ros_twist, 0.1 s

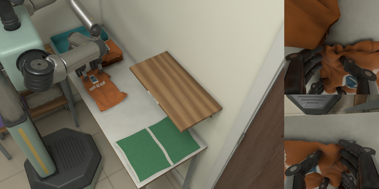R 331 170 785, 7 0 -100, -8 100 0, 37, tips 0 -29 145, 23 23 148, 0 25 148, -23 25 148. L 435 181 783, -6 -1 -100, 10 -100 0, 36, tips 0 26 145, 23 -27 148, 0 -28 147, -23 -27 147. Base. Camera 66 -1086 2130, 31 54 -78, 88 -48 1

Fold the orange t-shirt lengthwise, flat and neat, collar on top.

right_twist: {linear: {x: -0.002, y: 0.011, z: -0.003}, angular: {x: 0.00, y: 0.00, z: 0.00}}
right_gripper: {position: 0.064}
right_thumb: {thumb_x: 0.000, thumb_y: 0.017, thumb_z: 0.007}
right_index: {index_x: 0.000, index_y: 0.057, index_z: -0.010}
right_middle: {middle_x: 0.000, middle_y: 0.033, middle_z: -0.009}
right_ring: {ring_x: 0.000, ring_y: 0.028, ring_z: -0.002}
left_twist: {linear: {x: 0.005, y: 0.020, z: 0.004}, angular: {x: 0.00, y: 0.00, z: 0.00}}
left_gripper: {position: 0.072}
left_thumb: {thumb_x: 0.000, thumb_y: 0.038, thumb_z: -0.014}
left_index: {index_x: 0.000, index_y: 0.000, index_z: 0.000}
left_middle: {middle_x: 0.000, middle_y: 0.000, middle_z: 0.000}
left_ring: {ring_x: 0.000, ring_y: 0.000, ring_z: 0.000}
cmd_vel: {linear: {x: 0.000, y: 0.000}, angular: {z: 0.00}}
